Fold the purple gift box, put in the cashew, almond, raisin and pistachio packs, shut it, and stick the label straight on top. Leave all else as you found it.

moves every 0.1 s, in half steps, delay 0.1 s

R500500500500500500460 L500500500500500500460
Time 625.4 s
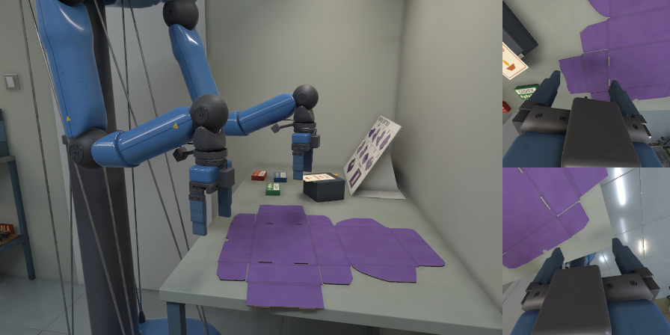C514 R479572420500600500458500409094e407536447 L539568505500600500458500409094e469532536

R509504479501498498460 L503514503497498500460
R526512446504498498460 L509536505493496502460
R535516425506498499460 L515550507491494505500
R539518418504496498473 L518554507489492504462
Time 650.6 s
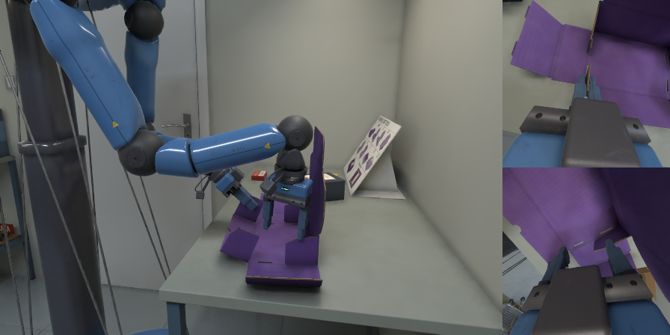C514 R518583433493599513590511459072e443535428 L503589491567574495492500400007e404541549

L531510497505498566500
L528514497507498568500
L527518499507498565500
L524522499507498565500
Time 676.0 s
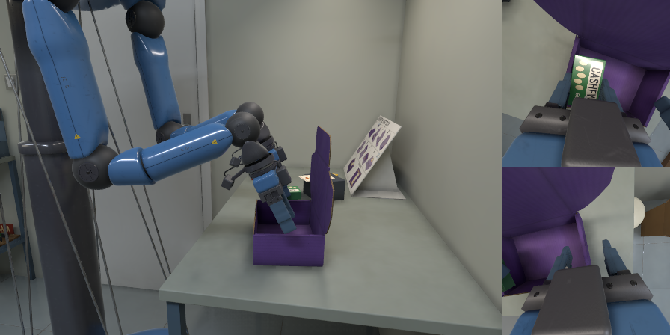C514 R521576428544590495490500400060e417542429 L523575475540591501503500400054e436541522

L502502481498510499500
L501498498
hold
hold
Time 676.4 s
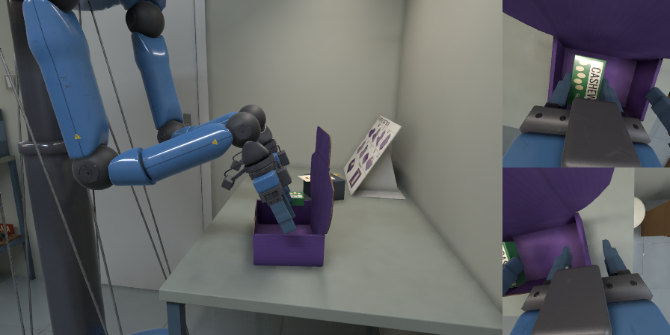C514 R521576428544590495490500400060e417542429 L524575470541591497494500400054e438540520

hold
hold
hold
hold
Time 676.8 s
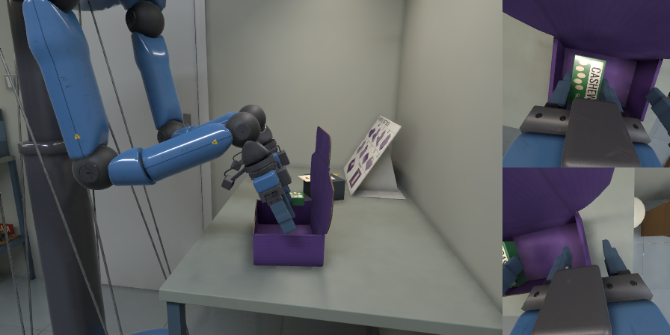C514 R521576428544590495490500400060e417542429 L524575470541591497494500400054e438540520

L500540503
L500580503502498501500
L499598502
L499592502500500500514
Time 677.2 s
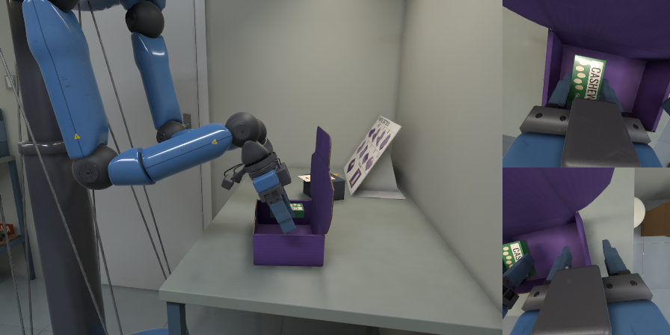C514 R520576428544590495490500400060e417542429 L524587471540591498495500400054e438540521

L499564502
L497532500
hold
hold
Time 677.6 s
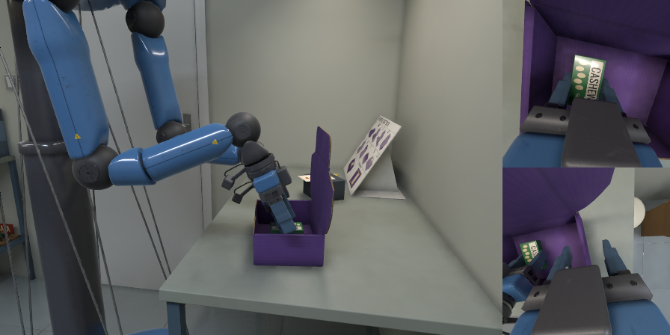C514 R521576428544590495490500400060e417542429 L524599471540591498495500400061e437540521

L500500500
hold
hold
hold
R457498496501500506520 L500462500
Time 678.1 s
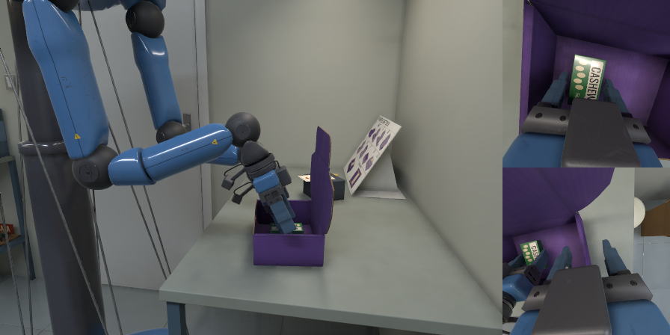C514 R521576428544590495490500400060e417542429 L524599471540591498495500400068e437540521

R414496492501500508500 L498424499500498500500
R395494489502502510500 L491410498500494500500
R395494489501502511500 L483416496500486500512
R396496488501502511500 L468436492500470500500
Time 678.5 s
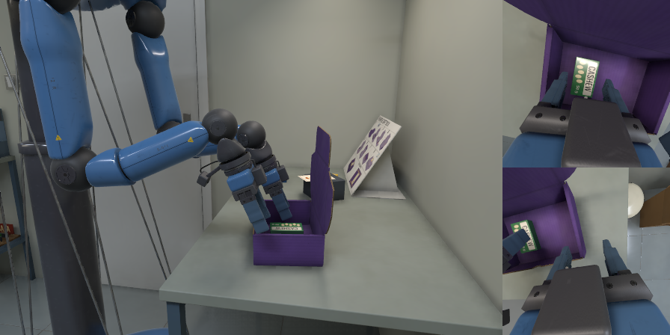C514 R503575426539592496489500401068e406543429 L523583471540591499498500400068e437540521

R398498489501502511500 L455460489500454500500
R400498490501502511500 L448480488500448500500
R399496488501502511500 L449490490502450501500
R399496488500500513500 L469496493502468501500
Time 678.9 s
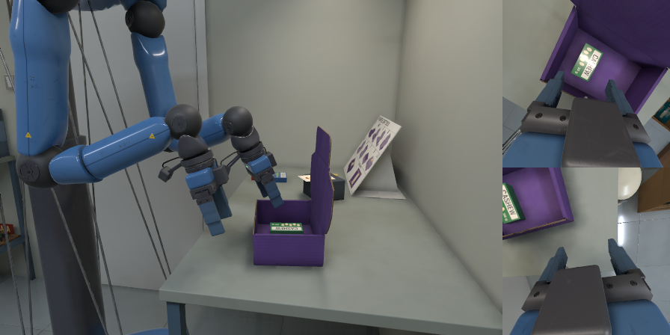C514 R481574424531595497488500401080e388542429 L513576468539591512531500405080e436540518

R398496489500502513500 L490498497
R400496490503502513500
R407496491501502511500
R443498494
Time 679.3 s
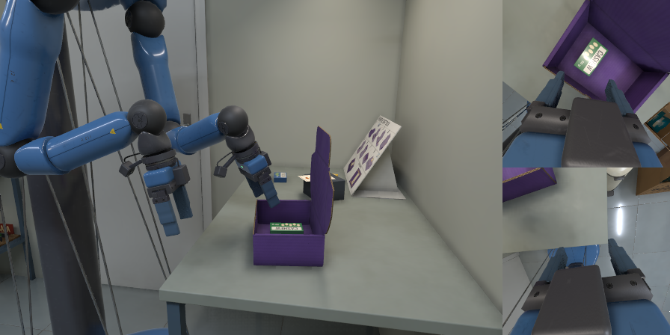C514 R458573421523597498487500401080e371537433 L510575468537591517540500408080e436539516

R481498498500500503500
R500500500
hold
hold
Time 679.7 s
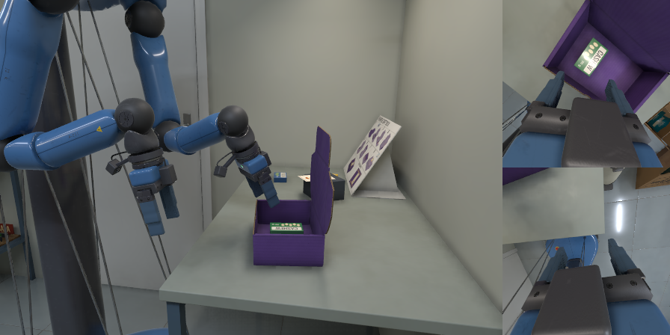C514 R454573421521598498487500401080e365534435 L510575468537592516540500408080e436539516

hold
L497500500
hold
hold
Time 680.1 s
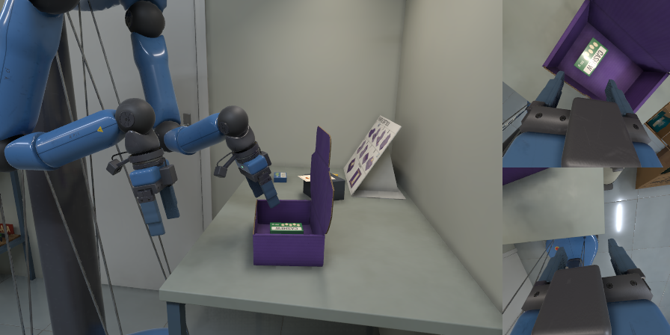C514 R454573421521598497487500401080e365534435 L510575468537592516540500408080e436539516

hold
B501501502
B504502509
B507505519
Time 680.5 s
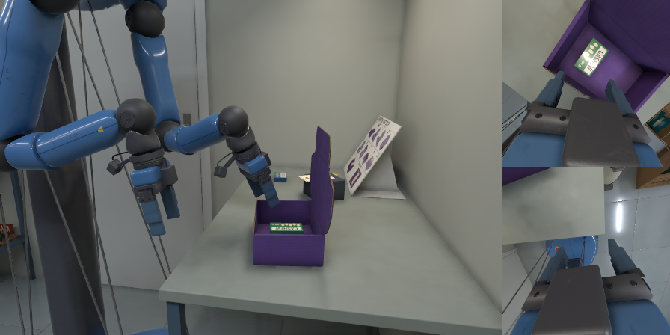C514 R454573421521598498487500401080e365534435 L510575468537591517540501408080e436539516

B511508530
B515511539
B519513548
B521515556
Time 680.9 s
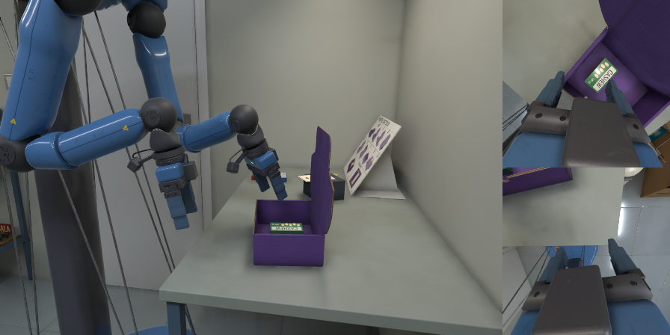C514 R466573431521598500497500400080e374534436 L517575483535591520549501413080e438539522

B523517563
B525519569
B527520573
B527521576
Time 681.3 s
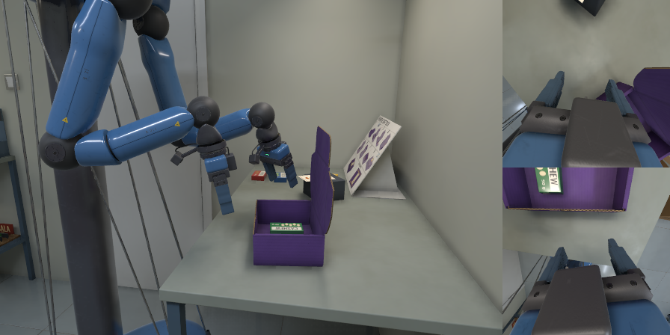C514 R487573453520598504517500401080e395534440 L526575515530591527565501424080e441539537

B528522578
B529522579
B529522579
B528521577
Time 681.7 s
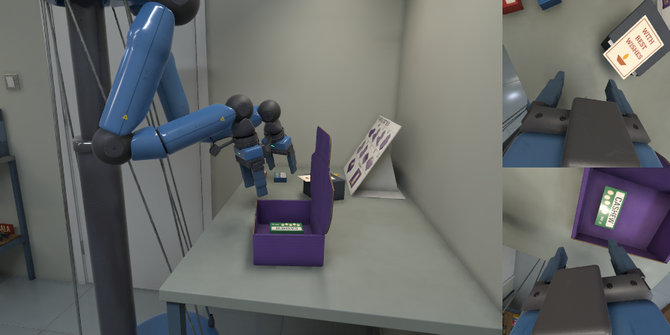C514 R505573485519598508540500408080e418534450 L529575555523592533581501442080e441539555

B527520574
B525519568
B523517563
B520515556
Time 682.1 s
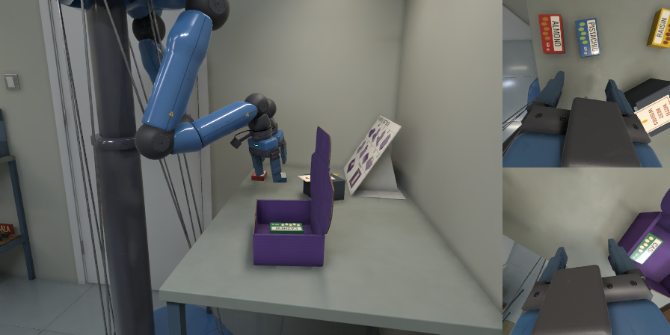C514 R514573518516598512559500419080e438534465 L522576591515592537592501461080e436539573

B518513549
B515511539
B511508530
B507505520
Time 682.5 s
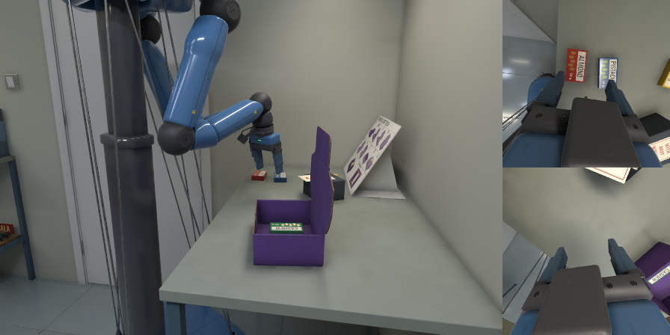C514 R516573540515598514570500428080e449534477 L514575613510592539597500474080e431539583

B504502510
hold
hold
hold
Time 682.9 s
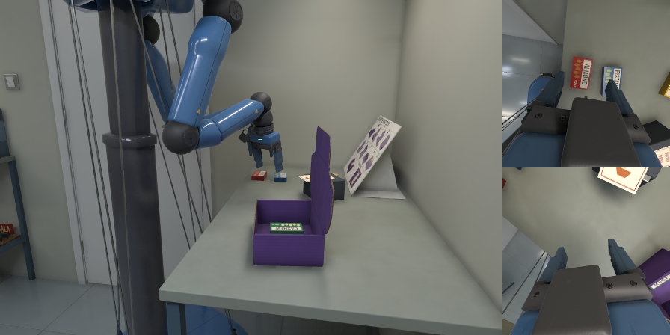C514 R516573543514598515572500430080e452534481 L512575616509592539597500477080e429539586

hold
hold
R534500531500496500500
R568502558500492500500
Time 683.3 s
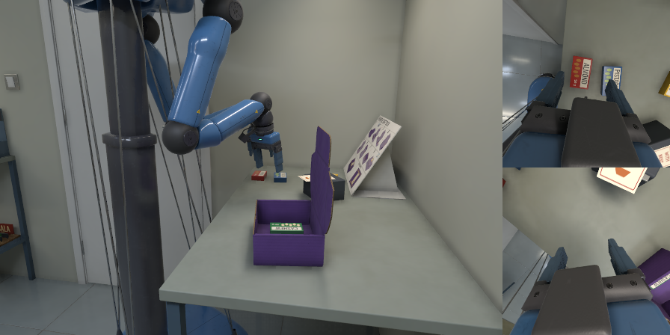C514 R517573544514598515572500431080e452534480 L512575616509592539597500477080e429539586

R584504568500490500500
R585504570500488500500
R584502568500488500500
R579500567500490500500
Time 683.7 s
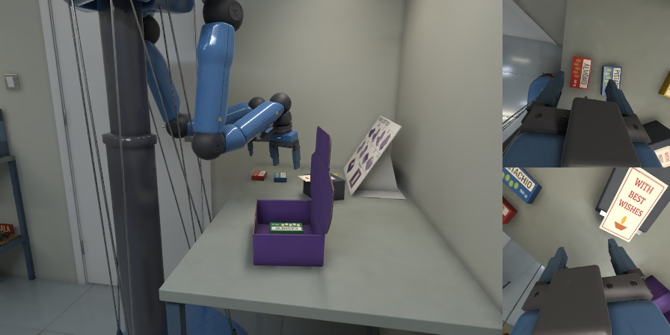C514 R535574559513598516578500437080e468542497 L512575616509592539597501477080e429539586

R579500567500490500500
R581502566501490498500
R581502566501490498500
R581502569501490498500
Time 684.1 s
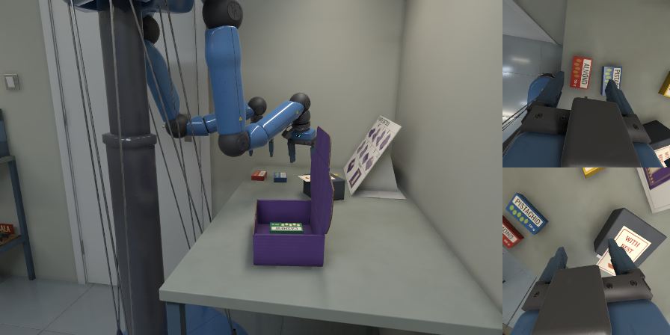C514 R553574573511598517582500443080e486543513 L512575616509592539597500477080e429539586

R581502569500490500500
R581502566500490500500
R581500566501490498500
R579500567501490498500
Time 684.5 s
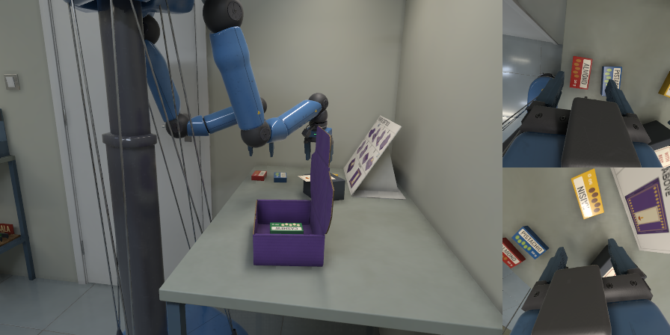C514 R571575588510598518587501450080e504538527 L512575616509592539597501477080e429539586

R579502567501490498500
R576502562501490498500
R547500538
R514500511
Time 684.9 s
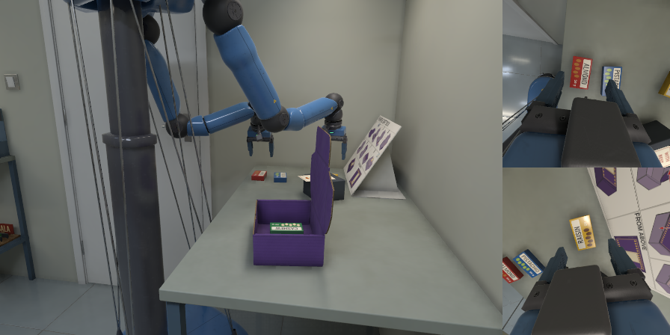C514 R588575602508598519590501457080e520528540 L512575616509592539597501477080e429539586

R498500499
hold
hold
hold
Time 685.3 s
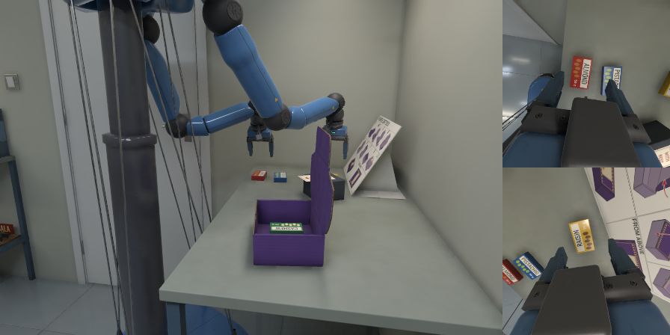C514 R588575602509598519590500456080e521526541 L512575616509592539597500477080e429539586

R493544512498496499497 L493542512500498500497
R485588519498492499496 L485584519501496498500
R486606514 L486602514501496498500
R492598506500496500500 L493596505500498500497
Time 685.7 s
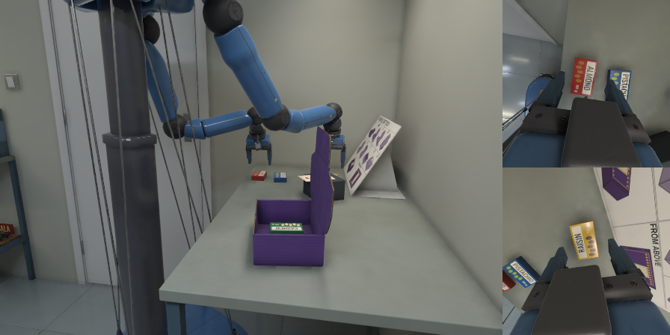C514 R586588605509598518591500460079e521527542 L510587619508591540598500479077e427540586

R497568500500498500497 L497566500
R501532498 L501530498498500499497
R501510498501500498497 L501510498
R498502499 L498502499501500498497
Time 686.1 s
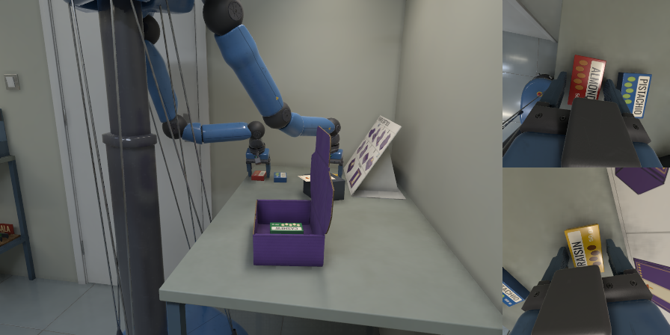C514 R586600605508598518592500460070e522525544 L510600619508592539598500480072e426540586

R498500499500500500497
L500498500500500500497
R500500500500500500497
L500500500500500500497
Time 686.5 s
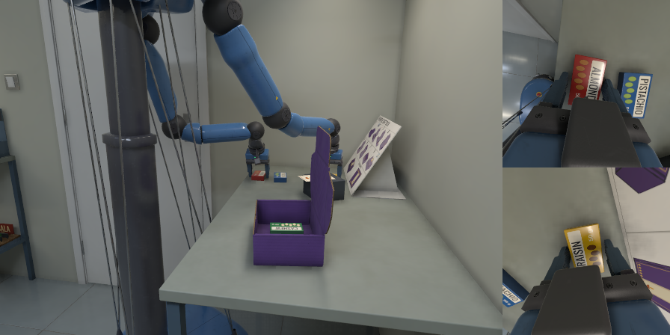C514 R586601605509598519592499461064e522525544 L510600619508591540598500480066e426540586

R500498500500500500497
L500500500500500500497
R498498499500500500497
L500498500500500500497
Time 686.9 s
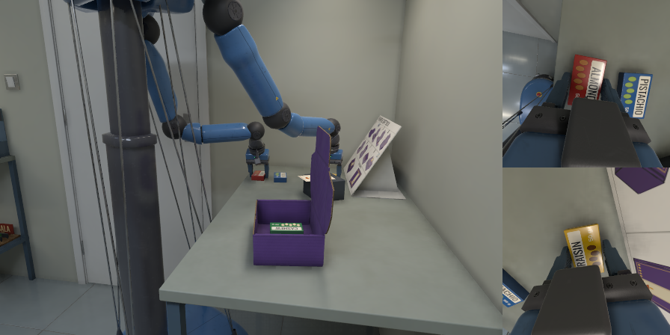C514 R586600605509598519592499461058e522525544 L510600619508591540598500480060e426540586

R500500500500500500497
L500500500500500500497
R500500500500500500497
L500500500500500500497
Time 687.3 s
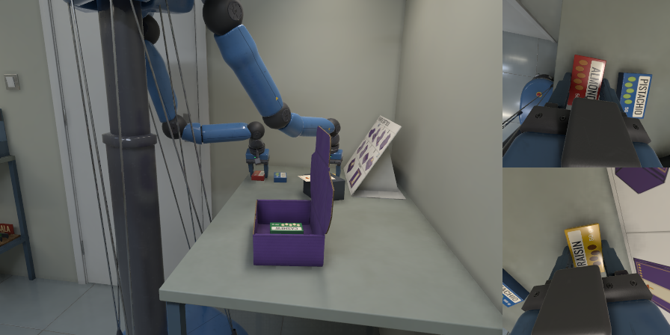C514 R586600605509598519592499461054e522525543 L510600619508591540598500480055e426540586

hold
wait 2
R500458500 L500454500
R498414499 L496410502500502500500
R488398490500502500500 L481398510500510500500
